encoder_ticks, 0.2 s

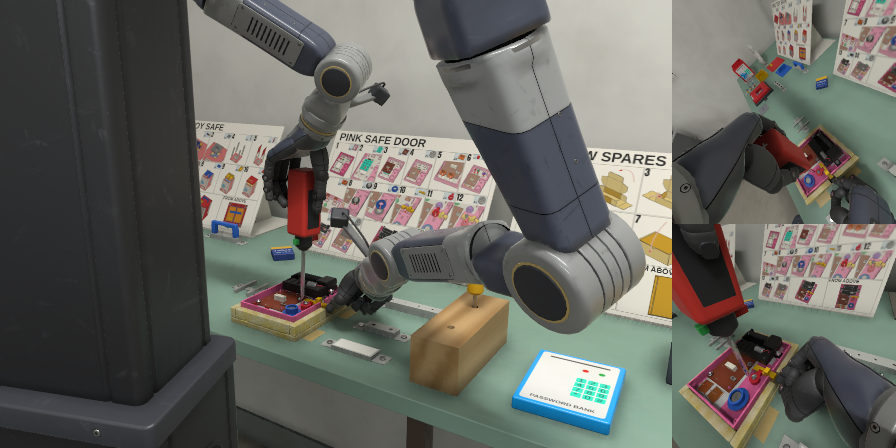R joints 62 22 -107 77 9 -18 71, 477 -4 28, 9 66 -74, 99 -14 0, 0, tips 21 44 81, 17 48 124, 6 44 75, -10 40 66, -22 39 60. L joints -4 98 -124 84 78 -87 148, 478 41 208, 4 -1 -100, -53 -85 -1, 36, tips 16 -21 124, 21 -72 125, 4 -71 125, -12 -67 119, -28 -84 110. Torso joints 705. Base. Camera -414 -250 428, 93 25 -27, 26 -97 -1
2752,2298,835,2922,2155,1840,2860,0,21,44,81,17,48,124,6,44,75,-10,40,66,-22,39,60,2004,3163,638,3004,2939,1054,3732,36,16,-21,124,21,-72,125,4,-71,125,-12,-67,119,-28,-84,110,705,0,0,2048

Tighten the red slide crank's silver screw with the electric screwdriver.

2754,2298,834,2922,2154,1840,2860,0,21,44,81,17,48,125,6,44,74,-10,40,66,-23,39,61,2027,3179,630,3063,2881,1096,3686,20,19,-63,107,21,-49,118,4,-60,122,-11,-60,117,-28,-84,110,705,0,0,2048
